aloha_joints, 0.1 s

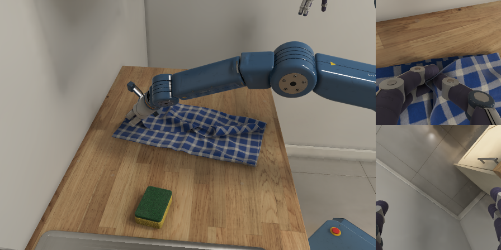R joints 111 4 3 3 -109 -91, 690 -255 227, -4 7 -100, 5 100 7, 126, tips 0 -75 146, 12 74 147, -12 74 147. L joints 112 41 42 29 -34 45, 743 605 40, 70 -1 -71, 22 -95 23, 0, tips 0 2 145, 12 -8 148, -12 -17 146. Torso joints 705. Camera -14 1048 646, 60 -53 -60, -65 -76 2
[1.954, 0.716, 0.727, 0.507, -0.588, 0.787, 0.00, 0.000, 0.002, 0.145, 0.012, -0.008, 0.148, -0.012, -0.017, 0.146, 1.943, 0.074, 0.054, 0.046, -1.910, -1.580, 1.00, 0.000, -0.075, 0.146, 0.012, 0.074, 0.147, -0.012, 0.074, 0.147, 0.705]

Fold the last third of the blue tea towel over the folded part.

[1.944, 0.720, 0.734, 0.555, -0.568, 0.740, 0.00, 0.000, -0.003, 0.143, 0.012, -0.001, 0.145, -0.012, -0.017, 0.146, 1.961, 0.073, 0.091, 0.044, -1.891, -1.581, 1.00, 0.000, -0.075, 0.146, 0.012, 0.074, 0.147, -0.012, 0.074, 0.147, 0.705]
